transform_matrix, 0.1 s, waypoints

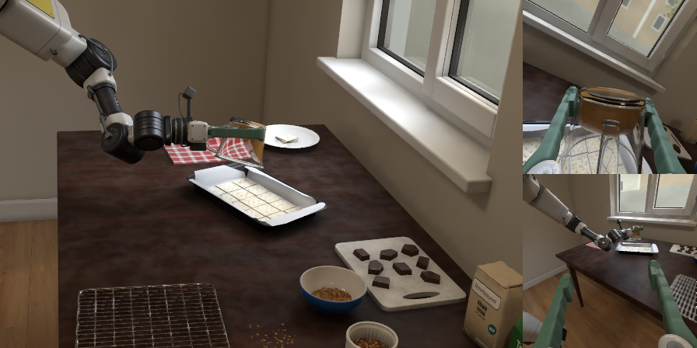R 422 -83 292, 7 98 -17, 99 -5 11, 124. L 677 622 183, 74 67 -3, 64 -70 31, 105. Camera 1495 -806 794, -44 80 -40, 86 51 6
right matrix: -0.103 0.992 0.071 0.422 0.177 -0.052 0.983 -0.083 0.979 0.114 -0.170 0.292; gripper: 0.124
left matrix: -0.187 0.644 0.742 0.677 0.251 -0.699 0.669 0.622 0.950 0.311 -0.030 0.183; gripper: 0.105

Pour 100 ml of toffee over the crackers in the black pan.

right matrix: -0.103 0.992 0.072 0.421 0.177 -0.053 0.983 -0.083 0.979 0.114 -0.170 0.292
left matrix: -0.186 0.644 0.742 0.676 0.244 -0.702 0.669 0.621 0.952 0.306 -0.026 0.185; gripper: 0.096
